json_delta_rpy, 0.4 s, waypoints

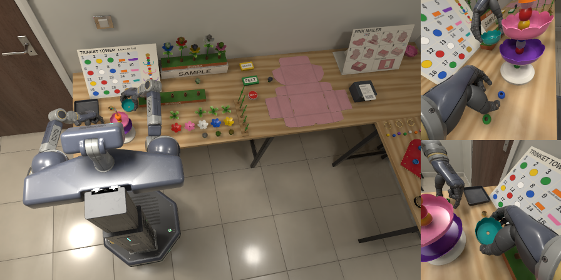R 543 -51 115, -26 26 -93, 70 71 0, 69, tips 15 7 124, 21 92 126, 4 91 125, -12 87 122, -28 87 110. L 461 129 58, -30 -30 -91, -70 71 0, 28, tips 15 -17 124, 15 -77 125, 6 -44 74, -10 -40 66, -21 -39 59. Base. Camera -386 -211 1685, 38 -15 -91, -17 -98 8

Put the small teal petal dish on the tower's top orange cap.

{"right": {"position": {"x": -41.1, "y": -18.2, "z": 137.7}, "rotation": {"roll": -0.1, "pitch": -0.2, "yaw": -0.2}, "grip": 0.58, "thumb": {"thumb_x": 0.0, "thumb_y": 7.2, "thumb_z": 0.0}, "index": {"index_x": 0.0, "index_y": -2.5, "index_z": 0.2}, "middle": {"middle_x": 0.1, "middle_y": -4.9, "middle_z": -0.2}, "ring": {"ring_x": -0.1, "ring_y": 0.4, "ring_z": 0.0}, "little": {"little_x": 0.3, "little_y": 2.2, "little_z": -0.4}}, "left": {"thumb": {"thumb_x": 0.0, "thumb_y": -0.2, "thumb_z": 0.0}, "index": {"index_x": 0.0, "index_y": 0.1, "index_z": 0.0}, "middle": {"middle_x": -0.7, "middle_y": -0.1, "middle_z": -0.5}, "ring": {"ring_x": 0.0, "ring_y": 0.1, "ring_z": -0.2}, "little": {"little_x": 0.3, "little_y": 0.1, "little_z": 0.0}}, "base": {"forward": 0.0, "left": -0.2, "turn_left": 0.0}}
